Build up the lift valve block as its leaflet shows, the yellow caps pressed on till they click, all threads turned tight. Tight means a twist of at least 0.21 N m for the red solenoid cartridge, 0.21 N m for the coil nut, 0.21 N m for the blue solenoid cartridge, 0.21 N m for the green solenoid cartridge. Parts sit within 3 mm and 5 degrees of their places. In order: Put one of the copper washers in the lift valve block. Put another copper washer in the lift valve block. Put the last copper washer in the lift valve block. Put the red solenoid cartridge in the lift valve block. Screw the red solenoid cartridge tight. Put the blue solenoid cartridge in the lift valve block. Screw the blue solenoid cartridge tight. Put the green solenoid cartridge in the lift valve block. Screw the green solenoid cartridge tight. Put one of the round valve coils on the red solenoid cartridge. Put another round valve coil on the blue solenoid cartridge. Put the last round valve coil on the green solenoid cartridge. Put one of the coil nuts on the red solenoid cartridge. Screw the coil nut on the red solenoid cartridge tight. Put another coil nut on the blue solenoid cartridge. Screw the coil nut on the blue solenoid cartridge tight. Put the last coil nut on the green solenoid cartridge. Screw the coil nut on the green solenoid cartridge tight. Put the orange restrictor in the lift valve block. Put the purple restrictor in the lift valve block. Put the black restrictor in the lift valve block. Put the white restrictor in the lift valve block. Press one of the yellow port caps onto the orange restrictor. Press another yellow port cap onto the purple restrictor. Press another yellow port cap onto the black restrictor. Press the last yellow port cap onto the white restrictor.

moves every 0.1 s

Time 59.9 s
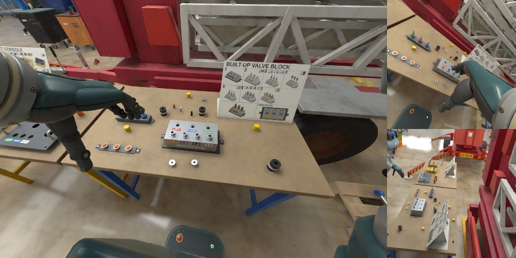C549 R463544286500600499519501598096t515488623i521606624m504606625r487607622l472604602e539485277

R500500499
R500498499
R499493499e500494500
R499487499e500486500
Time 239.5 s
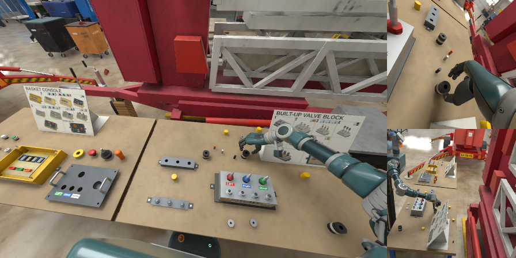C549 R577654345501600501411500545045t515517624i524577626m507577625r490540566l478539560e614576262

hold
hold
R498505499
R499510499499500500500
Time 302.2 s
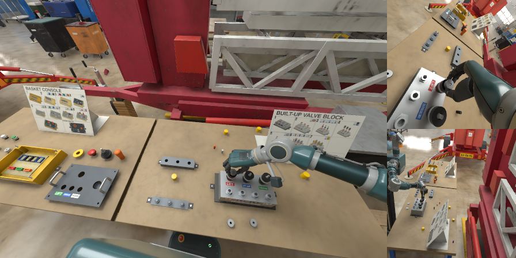C549 R546635307500600499404501529020t515529624i524564625m506563625r490541557l478541553e622560250

R498499498501533501500t503512497i499495499r500501499l500500499
R497499499500512500500t501505499i500498499m500498499
R497500499500485500500t500499500i500500499m500501500r500500501l500500501
R497500499501470500500t500499500i500501500m500501500r500499501l500500501
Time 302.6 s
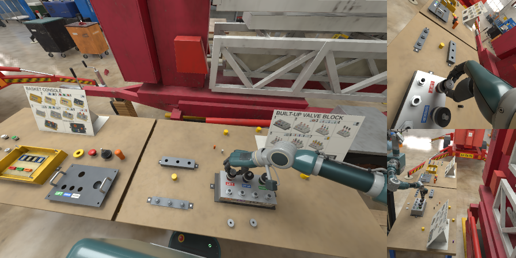C549 R545636307500600499406500533022t515528625i524565625m506564625r490541557l478541552e623559248

R497499498501461500500t500498500i500502500m500502500e493514517
R498499498500452499500t500498500i500502500m500503500
R498500498500447499500t499497500i500503500m500503500
R498499500500446500500i500501500e480505542
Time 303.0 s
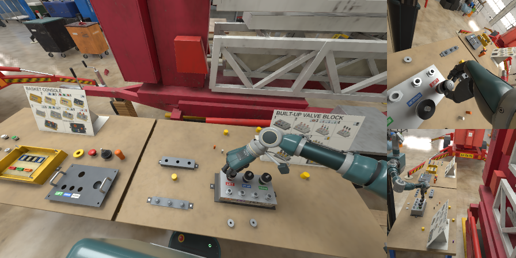C549 R545636306500600500407500464028t515525625i524568625m506567625r490540558l478541553e618564259

R498500499500446499500
R499500499501446499500m500501500r500500502l500500502
R500500499501445499500t501500500i500500501m500501500l500500503e473499539
R500499499500445498500l500500502e471491539
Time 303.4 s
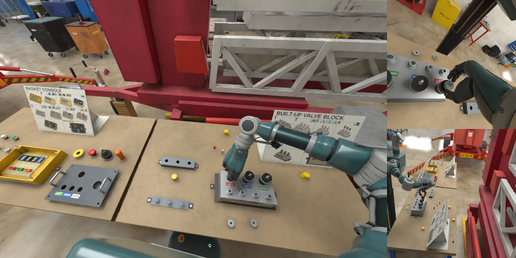C549 R545635306498600500462499408030t514524625i524568625m506569625r490540560l478541555e608565275

R500499500500446498500i500501500r500500502l500500502e471490535
R500500500501446498500t500502500i500498500r500500506l501498504
R500500499501446498500t500506500i500494500m500495500l501498504e476492524
R500500499501446498500t500506500i500495500e478488521
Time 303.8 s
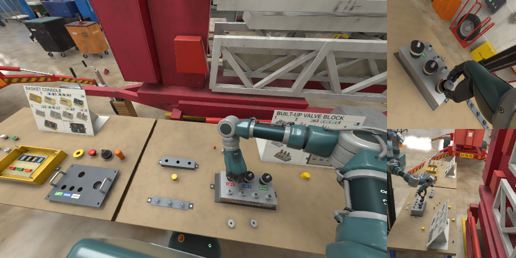C549 R545635306499600500539500408024t515527625i524565626m506566625r490540565l479539559e597561287

R500500500501460498500t500501500i500494500m500495500e484486515
R499500500501481499500i500499500m500495500
Rt500503499i500498499m500499500
Rt501509498i499495499m500498499r500500499l500500499
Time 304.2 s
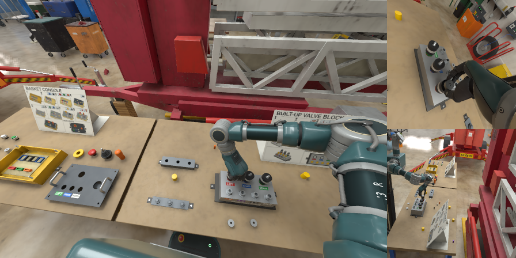C549 R546635306499600500563501422022t515527625i524564626m506564626r490540566l479539559e593558292

Rt501514497i499493498m500496498r500500497l501500497
Rt501512497
R500499499500505499500m500495498r500500497l501501497
R500499499500525500500r500500497l501500497
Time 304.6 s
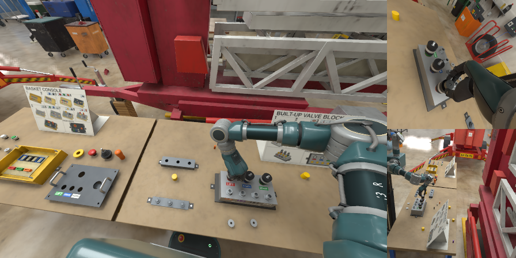C549 R546635306500600500557500418020t514529624i524564626m506564625r491540562l479539556e594558291

R499500499500544500500l500500498
R499499499500552501500t502512497i498493498m500494498r499500497l500500498e520505482
R499499499500554501500t503514496m500494497l500500498
R498499499500555501500t504515496i498492498m499493497r500501497l500501498
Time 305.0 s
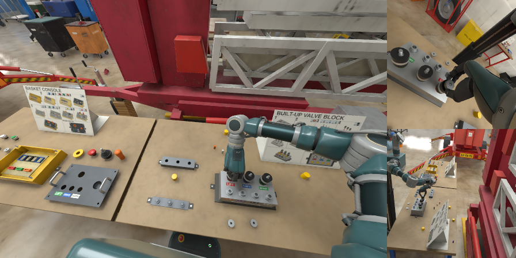C549 R546635306500600500483500401020t514529624i524563626m506563625r490540559l479539553e601560284

R498499499500554501500r500501498e528502468
R499499498500554501500l500501499
R498499499500554501500r500501499l500501499
R498499499500555501500e527499456
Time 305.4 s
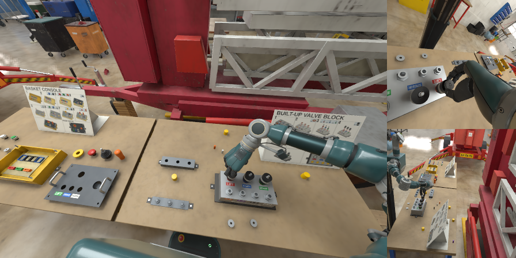C549 R545635306500600499418500443019t514529624i524563626m505563625r490541557l478541552e613561269

R499499499500555501500
R499499499500554501500r499501499l500501499
R498499499500552501500e516492462
R498499499501546500500
